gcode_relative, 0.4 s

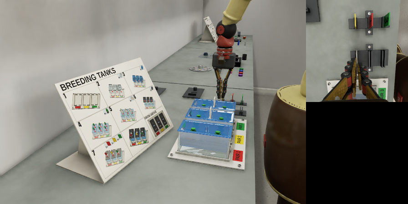R 381 -209 82, -1 0 -100, -100 1 1, 2. Base. Camera 315 1013 479, 28 -90 -34, -95 -30 -1

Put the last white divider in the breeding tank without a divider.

G91 G1 X0.9 Y3.5 Z43.9 A0.0 B0.0 C0.0 S0.0
